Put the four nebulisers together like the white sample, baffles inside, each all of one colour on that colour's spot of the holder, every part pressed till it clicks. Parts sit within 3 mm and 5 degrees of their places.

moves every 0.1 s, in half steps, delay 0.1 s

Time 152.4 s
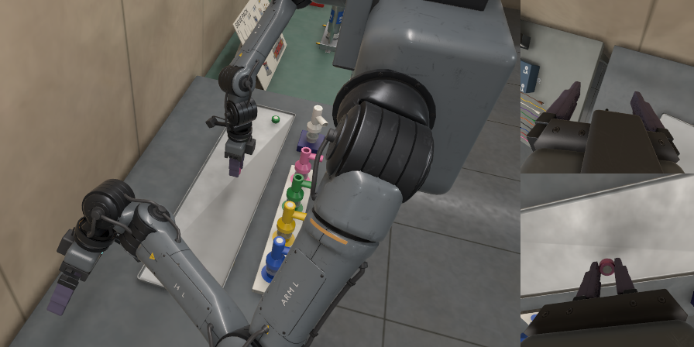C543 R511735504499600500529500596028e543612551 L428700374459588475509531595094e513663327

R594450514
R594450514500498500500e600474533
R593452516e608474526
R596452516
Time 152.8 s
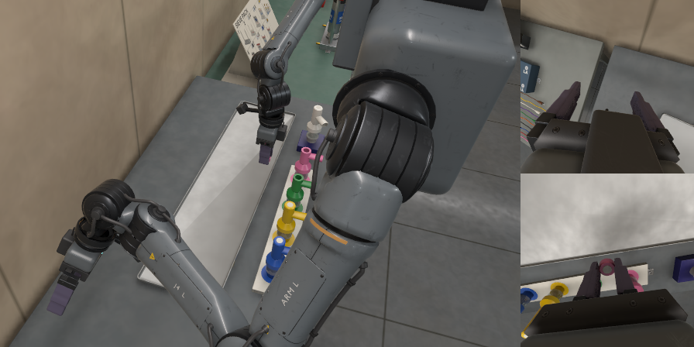C543 R531723507499600500527500596028e565606559 L428700374459588475509531595094e513663327

R593454516499498499500
R582464512
R568476509500498500500
R545492508
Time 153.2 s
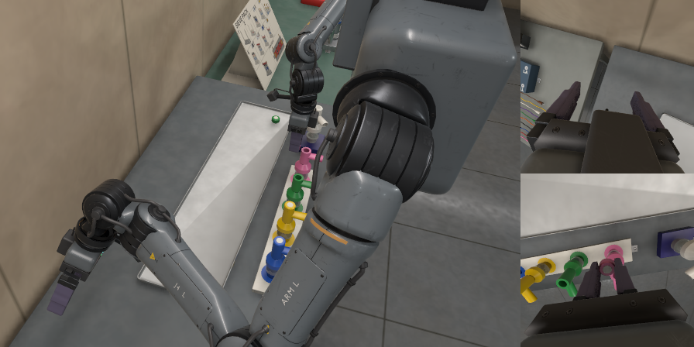C543 R550714510500600499526501596028e589598560 L428700374459588475509531595094e513663327

R527502505
R510504502501500499500
hold
hold
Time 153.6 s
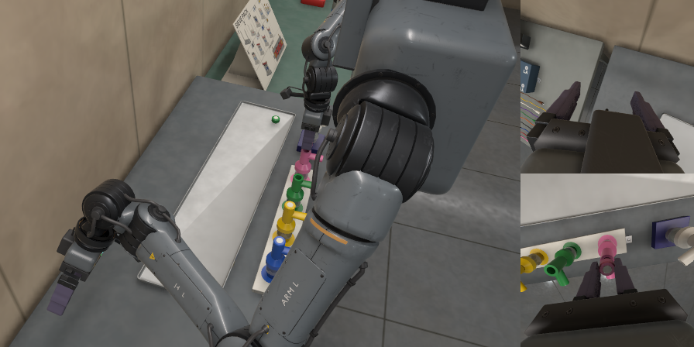C543 R555714511500600500526500597028e591597559 L428700374459588475509531595094e513663327

hold
R500508500
R500514500
R500516500
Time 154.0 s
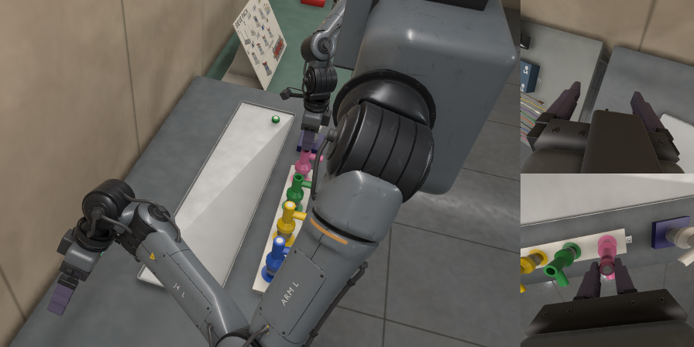C543 R555715511500600500526500597028e590598560 L428700374459588475509531595094e513663327

R500514500
R500514500
R500514500
R500510500
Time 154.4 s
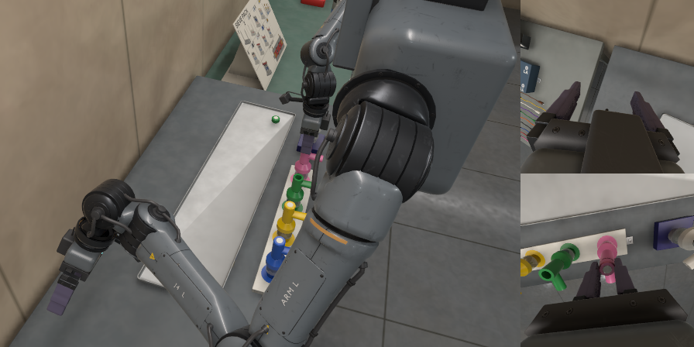C543 R555718511500600500526500597028e588599560 L428700374459588475509531595094e513662327

R500514500
hold
hold
R500506500499500501525
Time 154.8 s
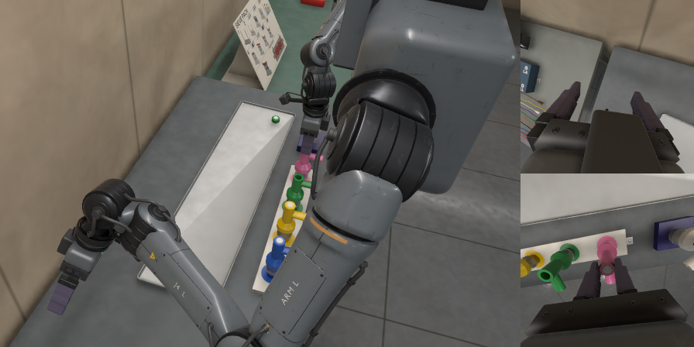C543 R555718511500600500526500597027e588599560 L428700374459588475509531595094e513663327

R500502500
hold
hold
hold
